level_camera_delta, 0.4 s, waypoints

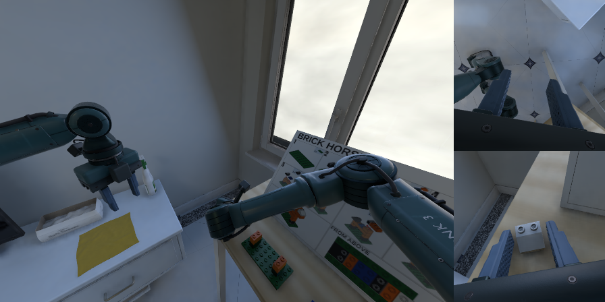R 56 427 383, 34 58 74, 91 0 -42, 43. L -266 295 288, 0 100 0, 47 0 88, 46. Base. Camera 448, 0 48 88, 100 0 0

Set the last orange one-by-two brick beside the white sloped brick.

R502431503499498501500 L500500500500500501500 B500500500
